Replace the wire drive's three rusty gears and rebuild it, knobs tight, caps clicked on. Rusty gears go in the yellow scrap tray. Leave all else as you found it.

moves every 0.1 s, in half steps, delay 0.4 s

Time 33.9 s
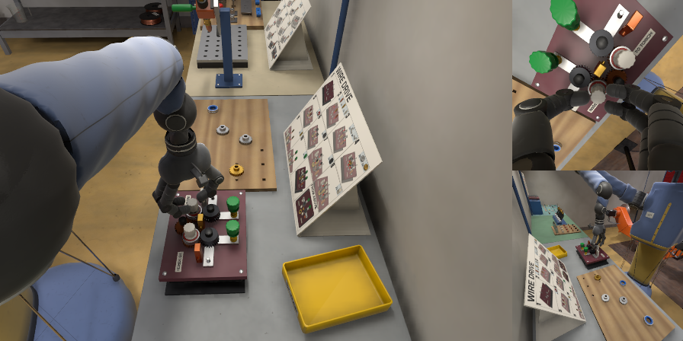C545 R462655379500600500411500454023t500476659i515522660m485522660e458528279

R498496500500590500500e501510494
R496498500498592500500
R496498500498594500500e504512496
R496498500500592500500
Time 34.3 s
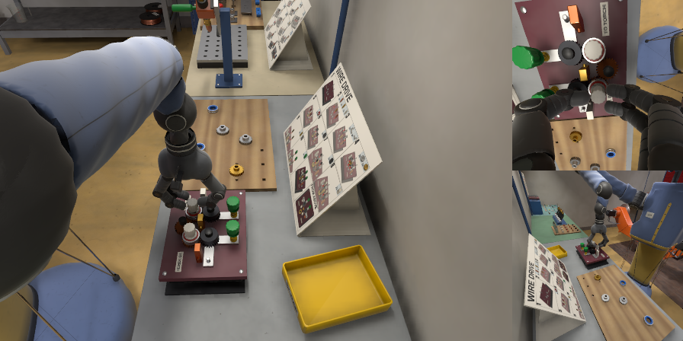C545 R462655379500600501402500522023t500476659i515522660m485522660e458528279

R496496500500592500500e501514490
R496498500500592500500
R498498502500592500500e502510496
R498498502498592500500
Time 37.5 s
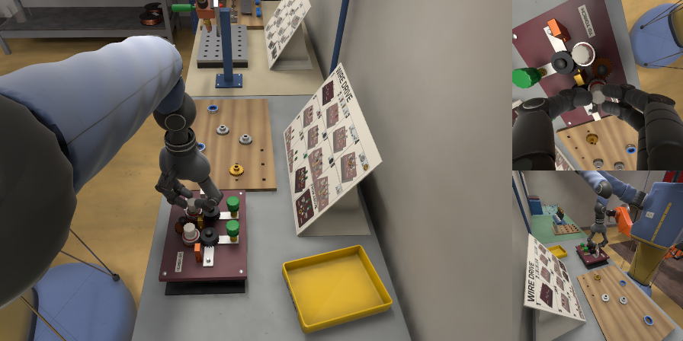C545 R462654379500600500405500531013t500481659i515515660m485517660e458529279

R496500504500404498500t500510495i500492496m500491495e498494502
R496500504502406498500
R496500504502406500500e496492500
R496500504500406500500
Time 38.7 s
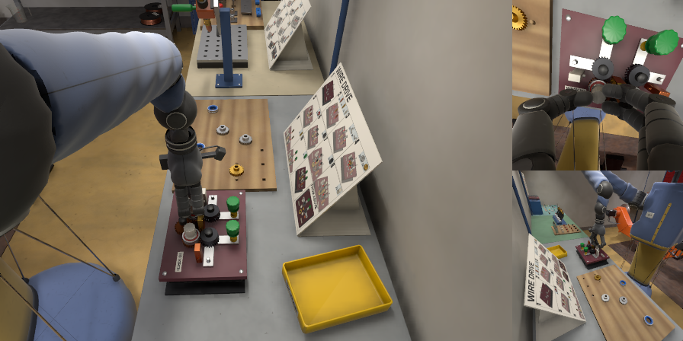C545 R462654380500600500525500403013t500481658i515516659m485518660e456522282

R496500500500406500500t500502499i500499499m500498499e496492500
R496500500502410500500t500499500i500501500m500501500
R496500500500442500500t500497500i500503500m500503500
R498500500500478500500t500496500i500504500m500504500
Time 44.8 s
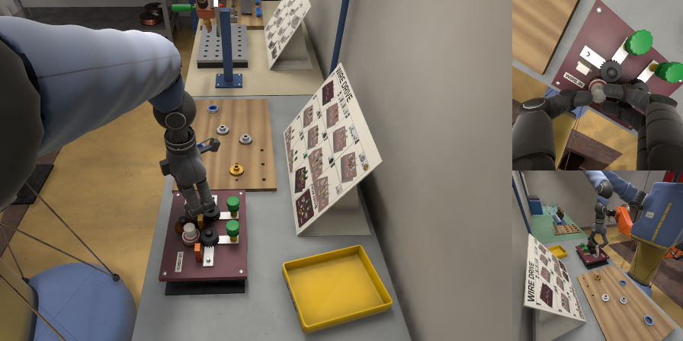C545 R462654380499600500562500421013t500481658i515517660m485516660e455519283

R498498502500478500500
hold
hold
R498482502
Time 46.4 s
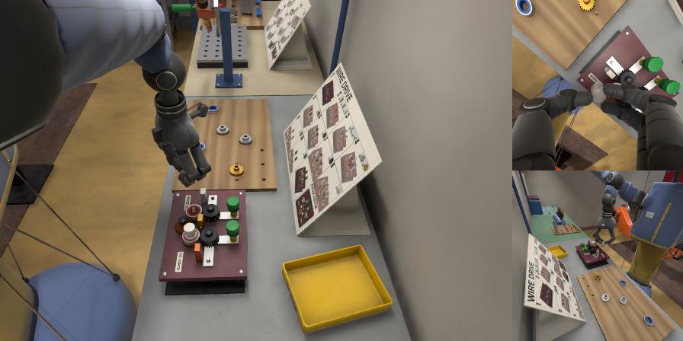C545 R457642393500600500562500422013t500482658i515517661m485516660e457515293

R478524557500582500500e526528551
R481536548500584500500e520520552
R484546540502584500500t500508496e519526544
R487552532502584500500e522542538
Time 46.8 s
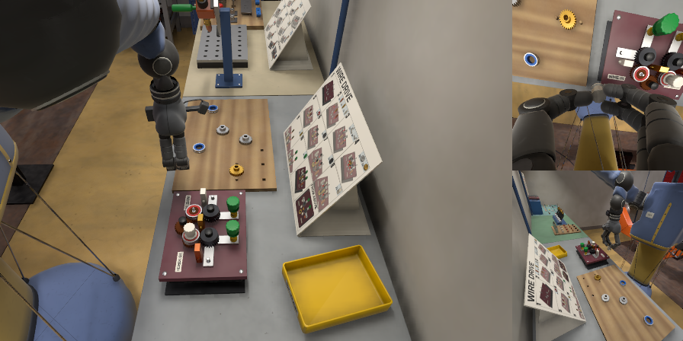C545 R452642406500600500505500400013t500482659i515517661m485516660e461516306

R490558521500584498500e527556529
R493562513500580498500e526560519
R495564507500574500500e524560513
R496560502502552500500e519554508
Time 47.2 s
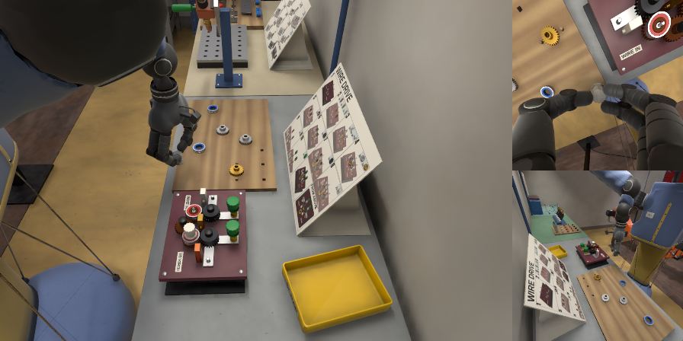C545 R448651417499600500444500417013t500482659i515517661m485516660e466521319

R496556502502522498500
R496540502
R498522500m500492495
R498508500t500504498i500496498m500496498
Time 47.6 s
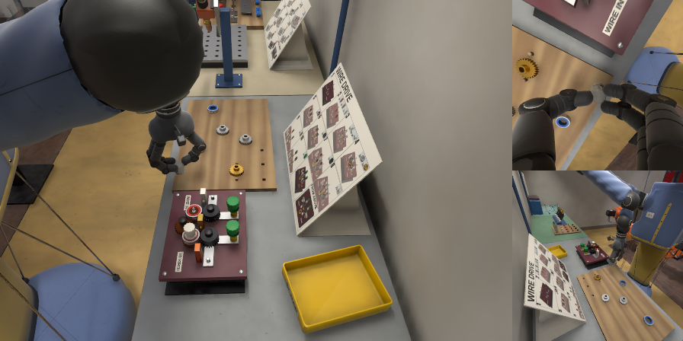C545 R447665420499600500407499464013t500482659i515517661m485516660e471533325

R498502500500500500500t500499500i500500501m500500501
Rt500498500i500502500m500502500
Rt500497500i500504500m500504500
Rt500496500i500505500m500505500
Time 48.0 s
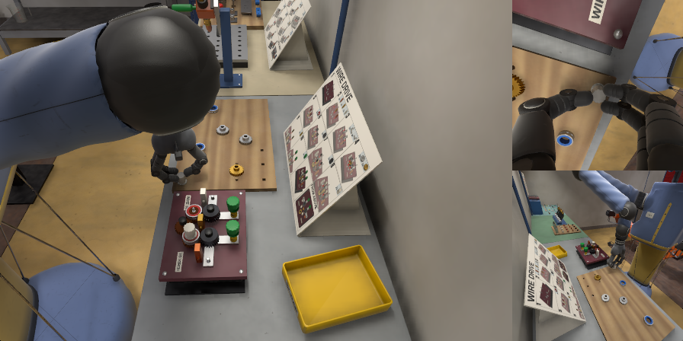C545 R447674420500600500404500474013t500481659i515517660m485516660e473540327

Rt500494500i500506500m500507500
Rt500496500i500504500m500505500
Rt500498500i500502500
hold
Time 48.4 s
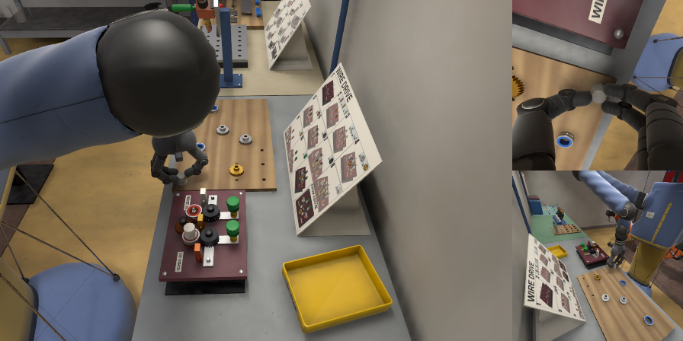C545 R447675420500600500403500474016t500479658i515519660m485518660e474540327

hold
hold
R498480500
R498460500500506500500t500502500i500499499m500499499
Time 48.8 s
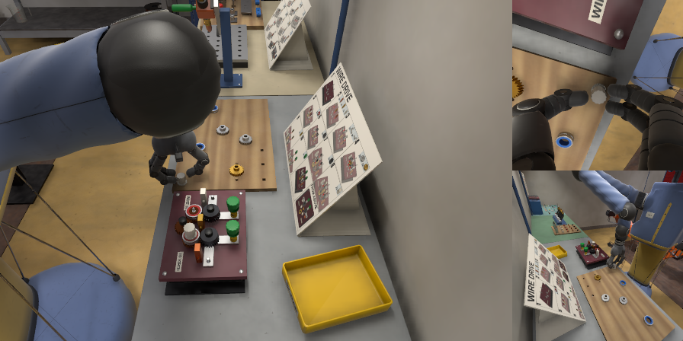C545 R447675420500600500404500474027t500474658i515524661m485524660e474540327

R498442498500536500500t500504499i500498499m500498499
R499430494498566500500t500501500i500499500m500499500e487466473
R502424484498580500500t500502500i500498500m500498500e484462464
R503426473500584500500t500503499i500497499m500497499e482468450
R508436459500584500500t500500501i500499500m500499500e483478437
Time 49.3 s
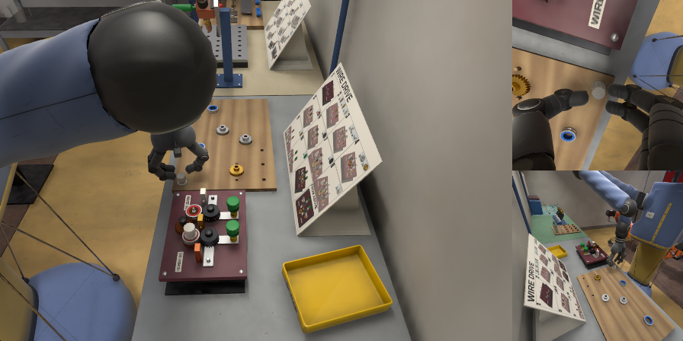C545 R447669420500600501402500479026t500475658i515524660m485524660e473538326

R512448448498584500500i500501500m500501500e484488429
R513460440498584502500t500498501e483496423
R515470436498584502500e483502419
R517478432498584500500e481506420
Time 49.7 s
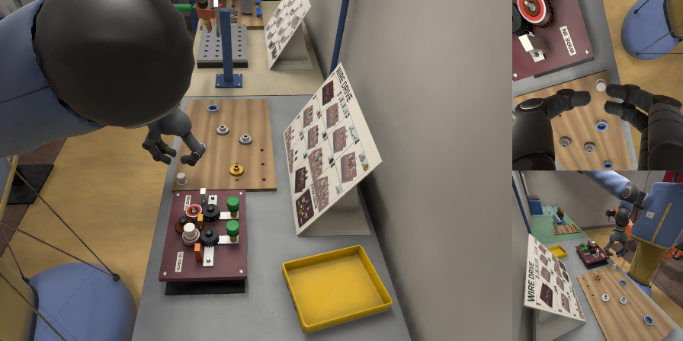C545 R448653415501600501408500539020t500478658i515521659m485521659e469530317

R516486430498584500500e477504420
R516492426498584500500e466480425
R516496426498584500500e466486427
R516498428498584500500e471510423
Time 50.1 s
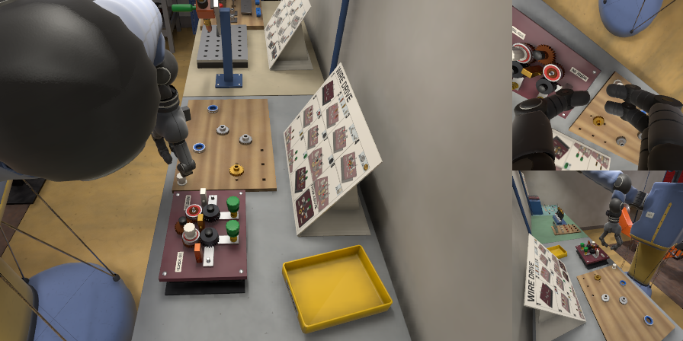C545 R452645401500600501451499587023t500477659i515522660m485523660e465528301

R516500428498584500500e473522420
R516498428498584500500e471522423
R516498428498582500500e468516427
R515504436498576498500e465498441
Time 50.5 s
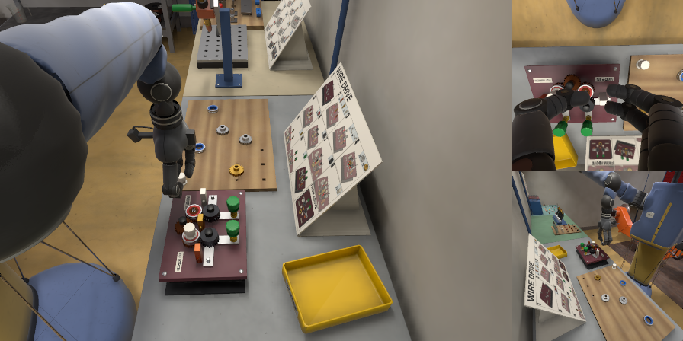C545 R456644385500600500514500599024t500476659i515523660m485523660e459525284

R512510446498566498500e471498453
R507510469498544500500e485508470
R501508488498522500500e496510486
R498504498e499506494
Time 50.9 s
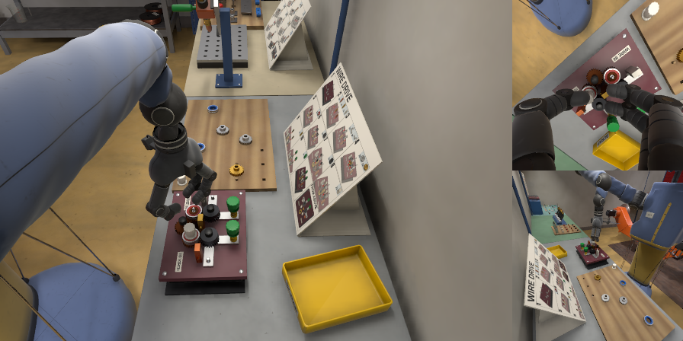C545 R461645368500600500570500571024t500476659i515523660m485523660e452529267

R498500502500502498500
hold
R496496500500500500500
hold
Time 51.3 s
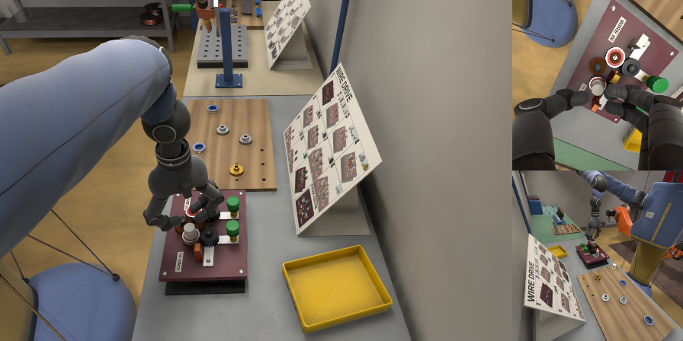C545 R462648362500600500588500548024t500476659i515523660m485523660e448529260

R498500502
R498508502
R496518500
R496526498
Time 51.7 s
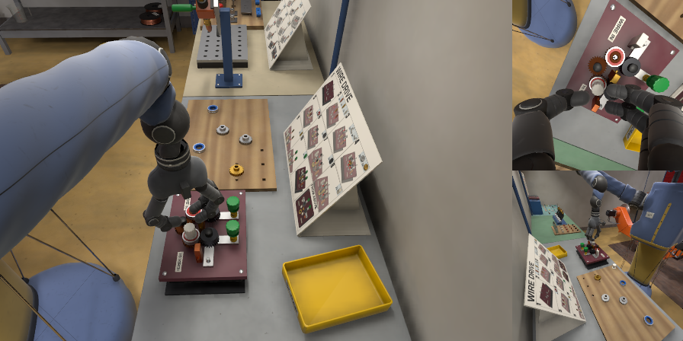C545 R462648362500600500588500548024t500476659i515523660m485523660e448530260

R496528500
R496518500
R498508502t500505499i500496500m500496500
Rt500506499i500495500
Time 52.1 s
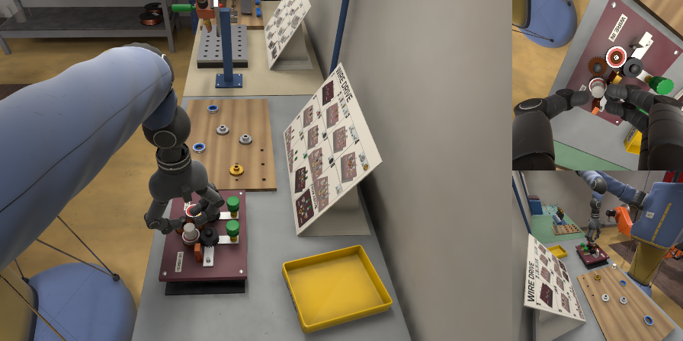C545 R462651362500600500588500548024t500476659i515523660m485523660e449531260

Rt500505500m500496500
R498498500t500498500i500495500m500495500
Rt500498500i500499500m500499500
Rt500501499i500499499m500499499
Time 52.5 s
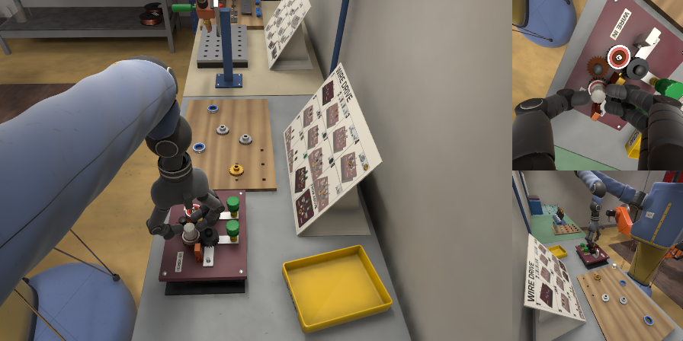C545 R462655362500600500588500548019t500479658i515521660m485521660e450534261

Rt500504499i500498499m500498499
Rt500504498
Rt500503499
Rt500503499i500497499
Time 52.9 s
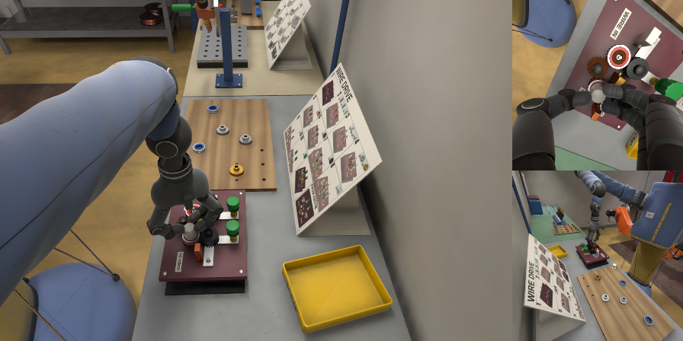C545 R462655362500600500588500548015t500479658i515517660m485517660e450534261

Rt500504499m500497499
R498498502500492500500i500496499
R498498502500460500500t500505498i500496498m500496498e498496500
R498498502500424500500i500495498
R498498502500408500500t500506498m500495498e498496498
R498498502500406500500t500506497
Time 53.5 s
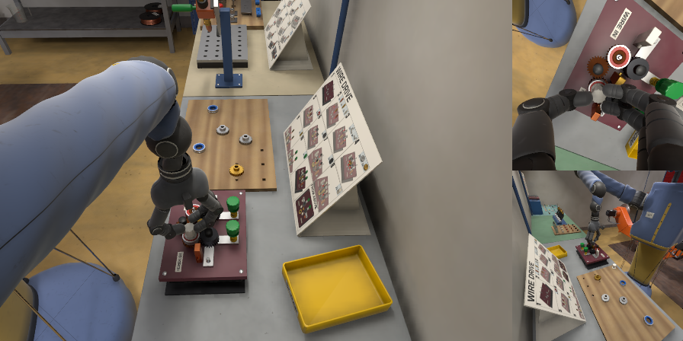C545 R462655362500600500587500549013t500481658i515516660m485517660e450534260

R498498502500404498500t500507497i500494497m500494497e498496498
R498498502500404498500
R498498502500406500500t500508497i500493497e498498496
R498498502500404500500
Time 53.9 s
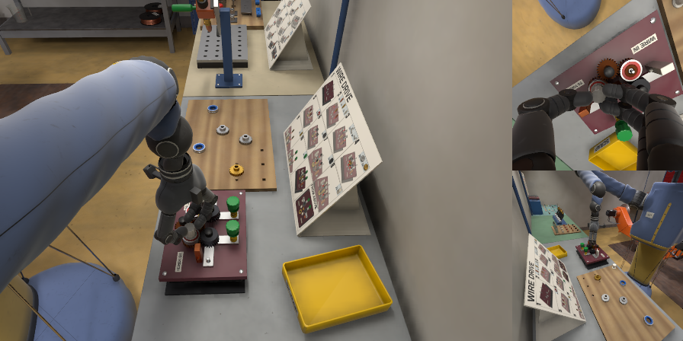C545 R462655361500600500548500588013t500481658i515516660m485517660e450532261

R498500502500404500500t500509496i500493496m500493496e498498496
R498500502500406500500
R498500502500406500500e498496496
R498500502502406500500t500510495i500491495m500492496
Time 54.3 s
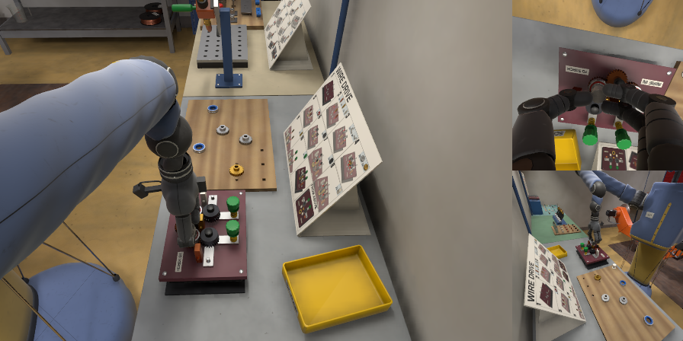C545 R462655361500600500477500597013t500481658i515516660m485517660e450531262

R498500502500406500500
R498500502500406500500t500511494m500491495e500500500
R496500502500406500500
R496500502502406498500e496496498
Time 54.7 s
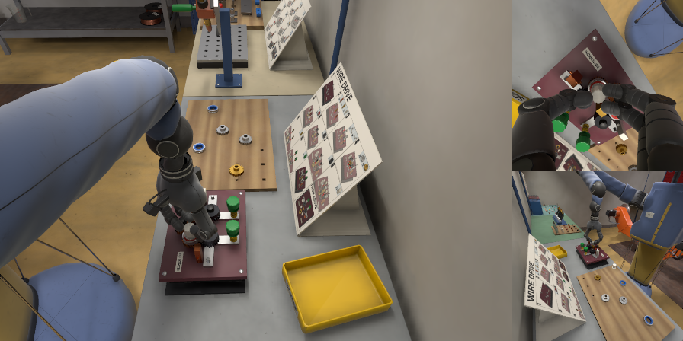C545 R463655362500600500418500557013t500481658i515516660m485517660e449529262

R496500502502406500500
R496500502500406500500e500500500
R496500502500404500500
R496500502500404500500e498496500
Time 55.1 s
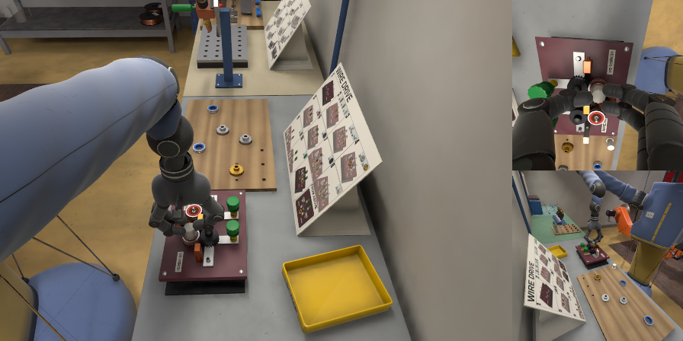C545 R463655362500600500401500489013t500481658i515516660m485517660e449528263

R496500502500406500500
R496500500500406498500e498496498
R496500500502406500500
R496500500500406500500e498496498
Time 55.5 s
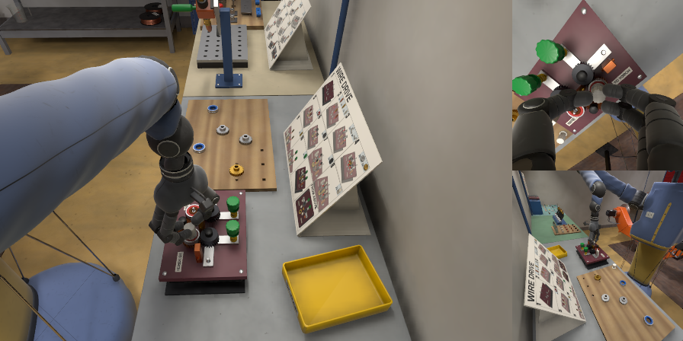C545 R463655362500600500434500425013t500481658i515516660m485517660e449527263

R496500500500406500500
R496500500500406500500e498496500
R496500500500406500500
R496500500500406500500e498498498
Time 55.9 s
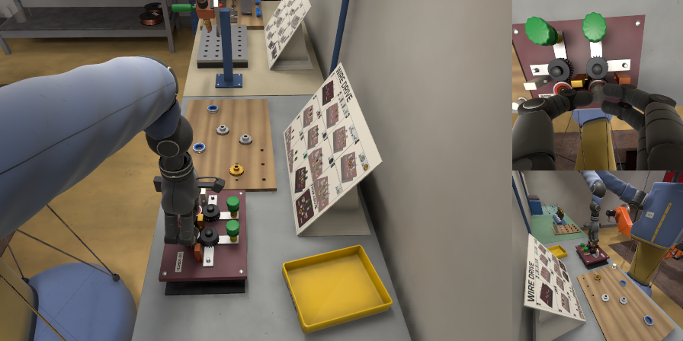C545 R462655362500600500500500400013t500481658i515516660m485517660e448525264

R496500500500406500500t500506497i500494497m500494497
R498500500500406500500t500501500i500499500m500499500e498496498
R498500500500418500500t500498500i500501500m500501500
R498500500500454500500t500497500i500503500m500503500
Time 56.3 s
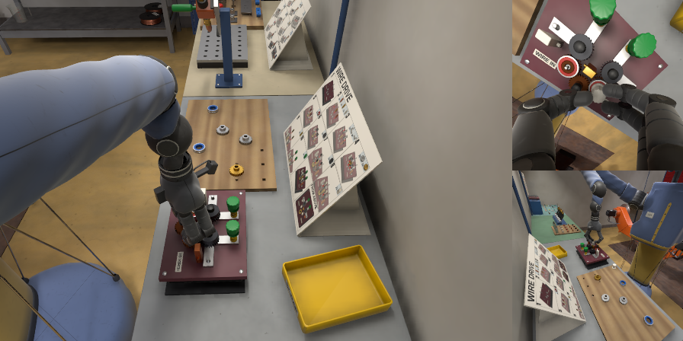C545 R462655362500600500566500425013t500481658i515516660m485517660e448523265

R498500500500486500500t500496500i500505500m500505500
Rt500496500
Rt500498500i500503500
Ri500502500
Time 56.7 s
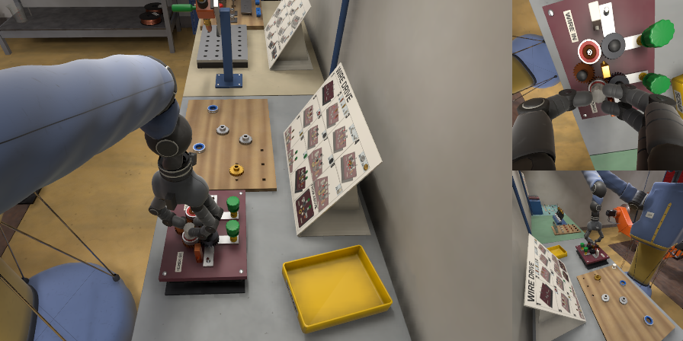C545 R462655362500600500598500479014t500480658i515517660m485517660e447521266

R496496502500502500500m500501500
R496498502500528500500e506532483
R498498502500566500500
R498498500500588500500
